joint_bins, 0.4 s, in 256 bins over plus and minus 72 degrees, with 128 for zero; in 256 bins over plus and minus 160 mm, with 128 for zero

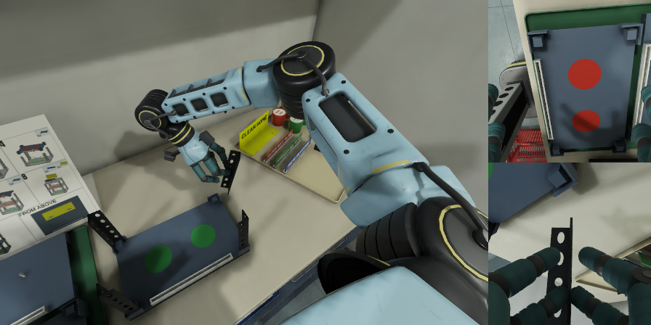R joints 102 29 -119 78 -75 105 -93, 460 -253 998, -40 -40 -82, 73 -68 -2, 14, tips 19 -15 131, 19 15 131, -19 7 128, -19 -7 128. L joints 98 101 -89 124 -81 97 14, 333 399 1056, -1 -8 -100, 99 -17 0, 112, tips 19 66 131, 19 -66 131, -19 -66 131, -19 66 131. Torso joints 745. Base. Head -39 46. Camera 116 -50 1446, 54 -44 -72, -63 -78 0

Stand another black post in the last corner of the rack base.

125 108 123 126 113 131 108 32 128 128 128 128 128 128 128 128 128 128 128 128 128 128 128 128 128 128 128 255 128 128 128 128 128 128 128 128 128 128 128 128 128 128 128 128 128 128
